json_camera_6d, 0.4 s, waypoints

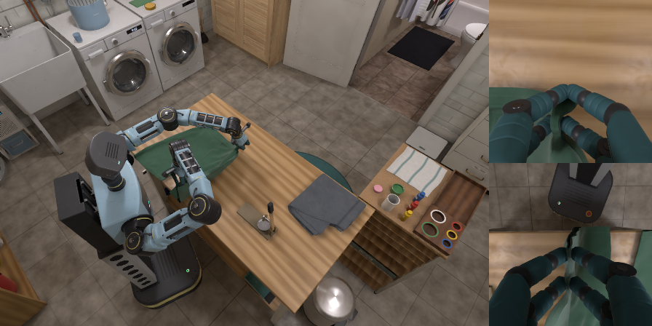R -290 83 1329, -12 65 75, -72 -58 39, 0, tips 18 -8 132, 19 8 133, -19 5 133, -19 -10 133. L -8 -96 1573, 22 36 91, 71 57 -40, 0, tips 19 2 131, 19 -7 132, -19 -22 129, -19 -4 128. Base. Camera 1334, 1 -57 -82
{"right": {"position": [-0.290, 0.083, 1.329], "rotation": [-0.688, 0.495, -0.531, -0.717, -0.580, 0.388], "gripper": 0.000, "thumb": [0.018, -0.008, 0.132], "index": [0.019, 0.008, 0.133], "middle": [-0.019, 0.005, 0.133], "ring": [-0.019, -0.010, 0.133]}, "left": {"position": [-0.008, -0.096, 1.573], "rotation": [0.666, -0.733, 0.136, 0.714, 0.574, -0.401], "gripper": 0.000, "thumb": [0.019, 0.002, 0.131], "index": [0.019, -0.007, 0.132], "middle": [-0.019, -0.022, 0.129], "ring": [-0.019, -0.004, 0.128]}, "base": [0.000, 0.000, 0.000]}

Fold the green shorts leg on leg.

{"right": {"position": [-0.288, 0.086, 1.327], "rotation": [-0.688, 0.495, -0.531, -0.716, -0.581, 0.387], "gripper": 0.000, "thumb": [0.019, 0.021, 0.114], "index": [0.019, -0.033, 0.102], "middle": [-0.019, -0.034, 0.102], "ring": [-0.019, 0.029, 0.104]}, "left": {"position": [-0.006, -0.094, 1.572], "rotation": [0.667, -0.733, 0.136, 0.714, 0.575, -0.400], "gripper": 0.000, "thumb": [0.019, -0.022, 0.115], "index": [0.019, 0.030, 0.104], "middle": [-0.019, 0.011, 0.114], "ring": [-0.019, -0.030, 0.106]}, "base": [-0.006, 0.017, 0.000]}
